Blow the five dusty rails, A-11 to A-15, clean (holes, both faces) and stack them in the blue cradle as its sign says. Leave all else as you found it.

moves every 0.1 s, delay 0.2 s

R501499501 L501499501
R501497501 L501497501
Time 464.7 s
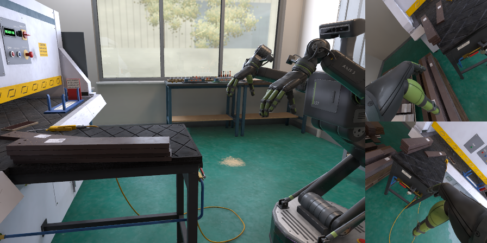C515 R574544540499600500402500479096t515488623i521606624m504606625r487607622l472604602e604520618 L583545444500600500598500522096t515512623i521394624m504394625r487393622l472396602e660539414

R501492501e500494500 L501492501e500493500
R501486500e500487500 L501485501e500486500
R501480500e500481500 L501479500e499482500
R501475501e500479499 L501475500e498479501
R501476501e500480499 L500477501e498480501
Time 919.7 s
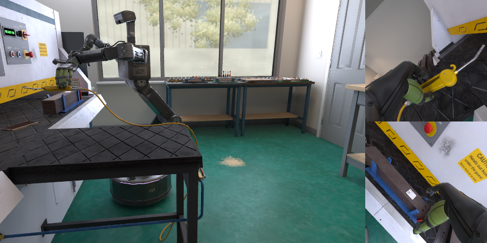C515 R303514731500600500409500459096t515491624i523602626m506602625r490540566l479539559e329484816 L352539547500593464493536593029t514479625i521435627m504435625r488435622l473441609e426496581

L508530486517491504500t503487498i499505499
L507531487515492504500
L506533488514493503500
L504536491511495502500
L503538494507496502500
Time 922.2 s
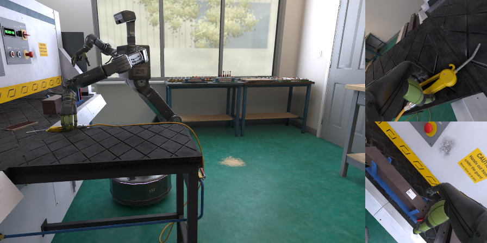C515 R303514731500600500409500459096t515491624i523602626m506602625r490540566l479539559e329484816 L355586538496600503472496596040t515485625i521432626m504430625r487429622l473436609e419510582

Lt501500500i500484498m500490500r500496500l500490499
Lt500496500i500494499
Lt500501500i500501501m500489501r500497500l501495499
L502498501i500504502l501497500
L502494501i500504501m500491501r500497500
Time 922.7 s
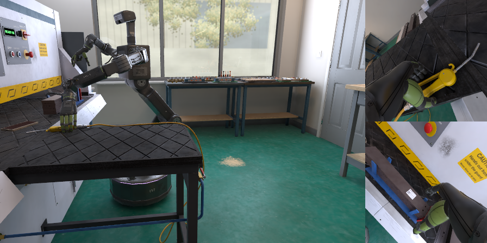C515 R303514731500600500409500459096t515491624i523602626m506602625r490540566l479539559e329483816 L355587538496600503472496596065t515491624i521408624m504415624r488415621l472415610e419510582

L502486500i500503501l500498500
L501477500m500503500
L501468501m500506500
L500462501l500499500
L500456500m500503500e506482498
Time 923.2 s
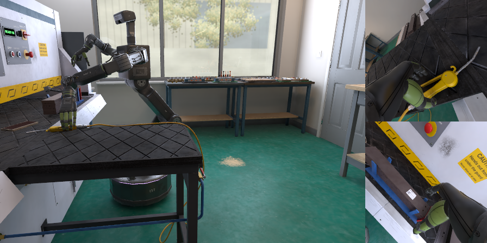C515 R303514731500600500409500459096t515491624i523602626m506602625r490540566l479539559e329484816 L356580538496600503472496596069t515494624i521412626m504408625r488412621l473411609e422507581

L500455500e506482499
L501458501e504484498
L501464501
L501475501
L500483500
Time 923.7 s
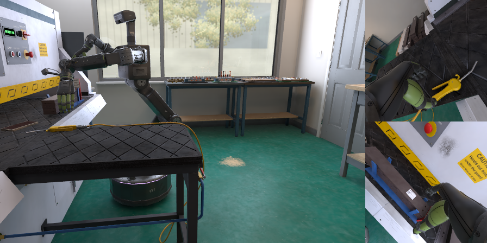C515 R303514731500600500409500459096t515491624i523602626m506602625r490540566l479539559e329484816 L356558538496600503472496596067t515494624i521412626m504412625r488412621l473410609e425499581

hold
L500497501
hold
hold
hold
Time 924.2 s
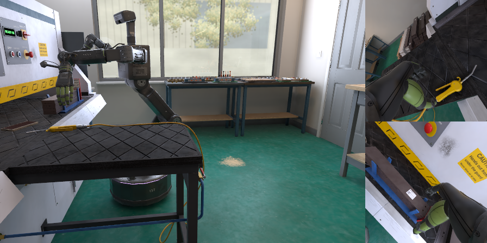C515 R303514731500600500409500459096t515491624i523602626m506602625r490540566l479539559e329483816 L355552538496600503472496596067t515494624i521412626m504412625r488412621l473410609e425497581

L501499500
L501499499
L501500499
hold
L500499500
hold
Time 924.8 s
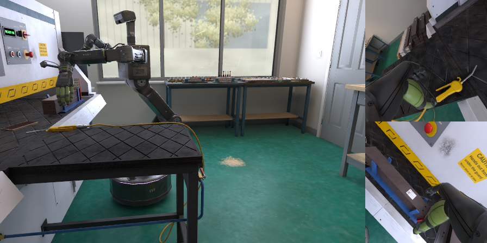C515 R303514731500600500409500459096t515491624i523602626m506602625r490540566l479539559e329483816 L356552537496600503472496596067t515494624i521412626m504412625r488412621l473410609e425497581

hold
hold
hold
hold
hold
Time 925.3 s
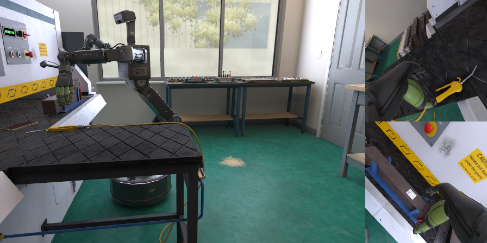C515 R303514731500600500409500459096t515491624i523602626m506602625r490540566l479539559e329483816 L355552537496600503472496596067t515494624i521412626m504412625r488412621l473410609e425497581

hold
hold
hold
hold
hold
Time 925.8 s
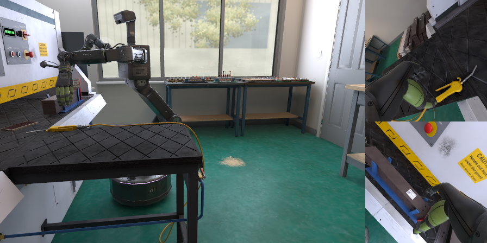C515 R303514731500600500409500459096t515491624i523602626m506602625r490540566l479539559e329483816 L355552537496600503472496596067t515494624i521412626m504412625r488412621l473410609e425497581

done
